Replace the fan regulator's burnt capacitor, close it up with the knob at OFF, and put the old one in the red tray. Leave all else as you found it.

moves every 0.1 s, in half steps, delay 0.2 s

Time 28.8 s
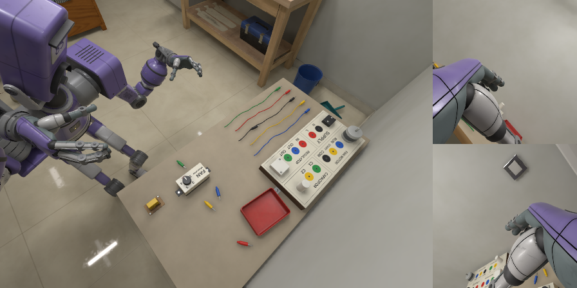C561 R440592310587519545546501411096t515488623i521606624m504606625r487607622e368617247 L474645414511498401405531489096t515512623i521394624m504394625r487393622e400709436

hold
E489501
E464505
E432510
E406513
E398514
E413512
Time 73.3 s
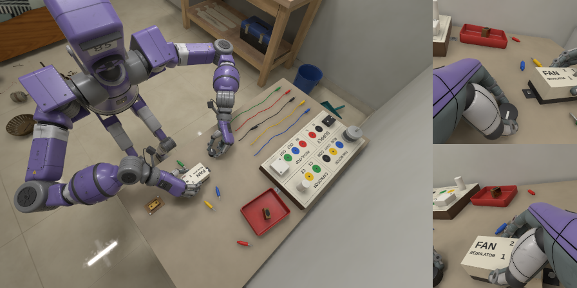C561 R486676312554569547567499425051t516514624i521580626m505580625r488580622e372659289 L506683343446570453434500575014t515476624i515436625m506456572r490460564e514651459

R500528500 Lm500500497
R502532501t503548483i499471493r500493499 Lm500500497r500500497
R502530501
R502528501 Lm500500497r500499497
R502520501
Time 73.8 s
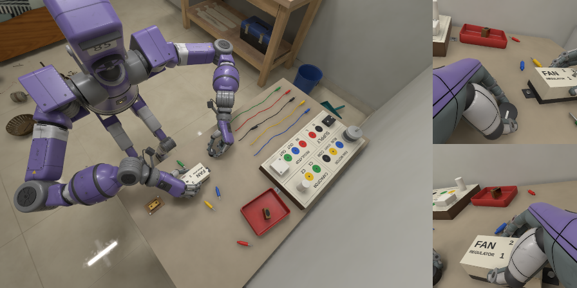C561 R486677312555569547567497426051t518514624i522580626m505580625r488580621e371660289 L505683343446570453434500575013t515475624i516436625m507456568r490460560e514651459

R503510502
R503502502 Lm500499498r500499498
R502494501e505488496
R502494501
hold
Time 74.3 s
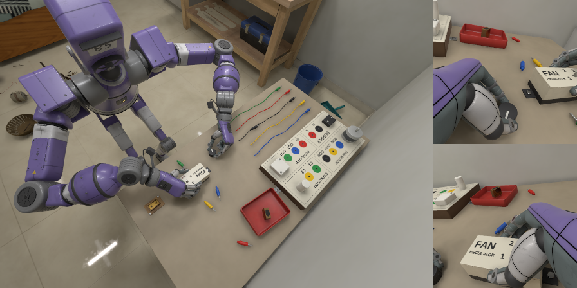C561 R486677312554570548567499426051t517514624i522580626m505580625r488580621e372659289 L506683343446570453434500575014t515475624i516436625m507456564r490458557e514651459

hold
R502498501t502526495i499485498m500492499r500496500
Rt501500500i501500500m500499500r500499500
Rt500499500i500501500m500501500r500501500
Rt500499500i500502500m500502500r500502500 L500498500
Rt501499500i500502500m500502500r500503500 L500484500
Rt501499500i500503500m500503500r500503500 L500468500500498500500
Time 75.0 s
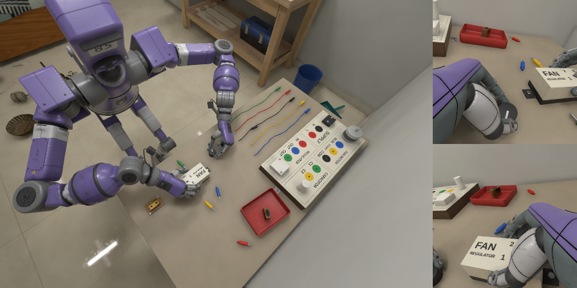C561 R487676312554570547567499425055t516511624i521581626m504581625r488581622e372658289 L506683342446570453434500575014t515475624i516436625m507455564r490458556e514651459

R498500499t500491499i500508500m500508500r500508500 L499446502500488500500
R498496499t499489500i500512500m500513500r500513500 L495426496500478500500
R498482499t499487500i500514500m500515500r500515500 L481424478502472501500
R498466499t499493500i500508499m500509500r500509500 L465432456502470501500
R495446494i500502500m500503500r500502500 L452458434500468500500
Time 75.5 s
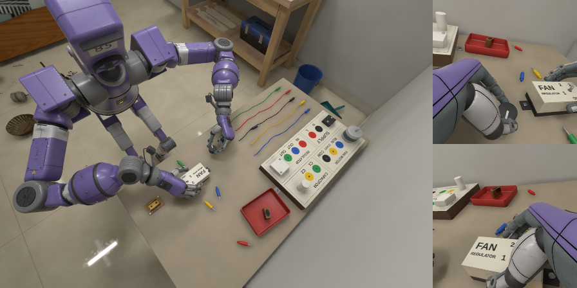C561 R486676312554570547567499425071t516504624i521590626m504590625r487590622e372658289 L506672342450570449428500570014t515475624i516436625m507455564r490458556e515649459

R485432484i500498500m500498500 L443484423500466500500
R464436461 L438496419500466500500e510534350
R445450439 L440500423498470499500e496522352
R432466427503500500500 L447500430498474499500t506465486m500500499r500499500
R427478423 L457504440500476500500
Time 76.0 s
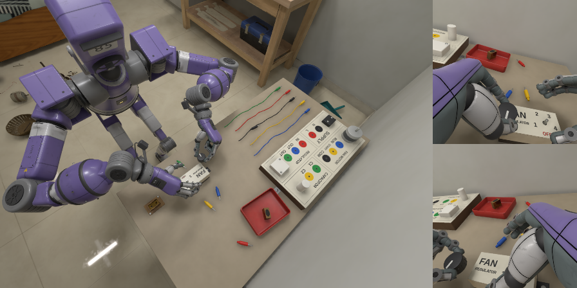C561 R483662308554570547567499425085t515497624i521596626m504597625r487597622e369651287 L494663325466570437411499546014t515475624i516436625m507455564r490458556e520656431

R427482423 L466508452500480500500
R429482425501502498500 L472516464501484498500
R435484429 L482520477
R444488438 L491520488500498500500
R456490452e467486510
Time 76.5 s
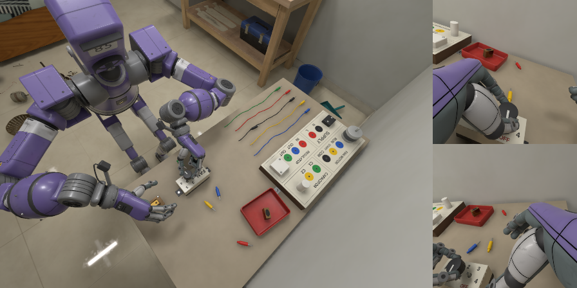C561 R464655288555569548566500425084t515497624i521596626m504597625r487597622e350646289 L483664310480570431404500527014t518475624i516436625m507455563r490457556e514660403

R468492466 Lt502465486
R483496482
L500502500
hold
R500500500
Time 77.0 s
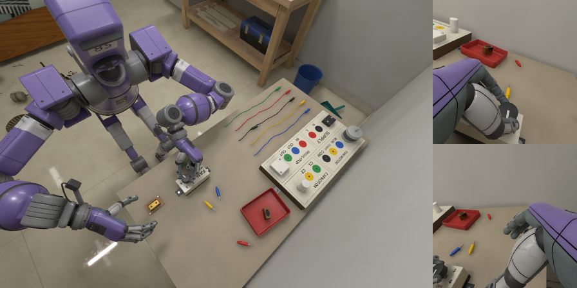C561 R454652277555568548566500425084t515497624i521596626m504597625r487597622e342644292 L482667309481570431404500527014t517475624i516436625m507455563r490457556e513662401

R500500500
L503504500502508501500
L507508498502516501500e511496526
L507510498e511498526
L503510500500506500500
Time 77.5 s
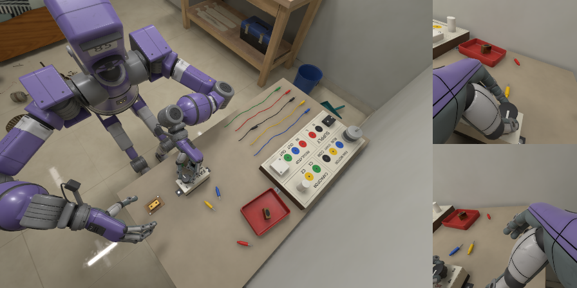C561 R453653277555568548566500425084t515497624i521596626m504597625r487597622e342644292 L482668309478570432405499530014t517475624i516436625m507455563r490457556e513662402

L498510499500502500500
L500512500
L500510500
L500510500
hold
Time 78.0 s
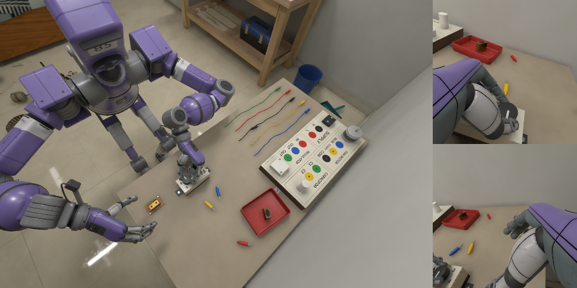C561 R454653277555568548566500425084t515497624i521596626m504597625r487597622e342644292 L483670308475570433406499534014t517475624i516436625m507455563r490457556e514662405

L500502500
hold
hold
L500502500t500481495i502517494
Lt499500500i500501500
Lt500501500i500499500
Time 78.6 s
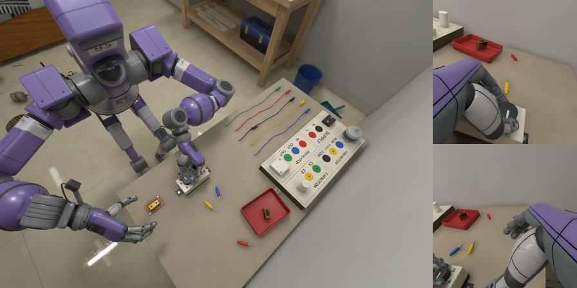C561 R454653277555568548566500425084t515497624i521596626m504597625r487597622e342644292 L483671308475570433406499534014t517475624i516436625m507455563r490457556e514663406

Lt500501500i500499500
Lt500501500i500499500
L500500500t500502500i500498500
Lt499507500i500491500m500501504r500502504
L500494500t499506500i500490500m500502507r500501505
L499476502t499503500i500493500m500501509r500501505
